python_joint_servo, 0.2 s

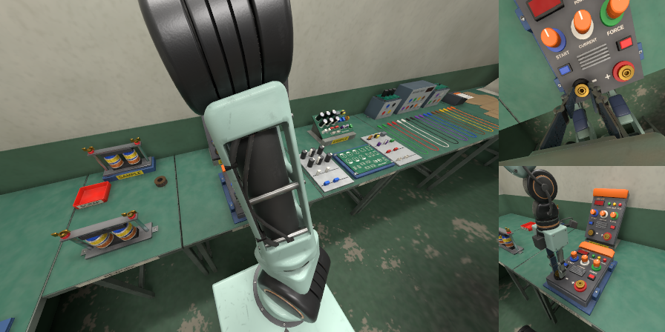R joints -36 19 -44 136 25 33 162, 351 -19 92, -1 1 -100, -17 -99 -1, 30. Torso joints 323. Base. Camera -5 106 680, 64 -26 -72, -37 -93 0
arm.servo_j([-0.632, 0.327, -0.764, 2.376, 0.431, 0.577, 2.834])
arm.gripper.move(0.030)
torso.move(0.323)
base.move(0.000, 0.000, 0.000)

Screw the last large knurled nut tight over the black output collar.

arm.servo_j([-0.637, 0.331, -0.770, 2.373, 0.423, 0.580, 2.845])
arm.gripper.move(0.020)
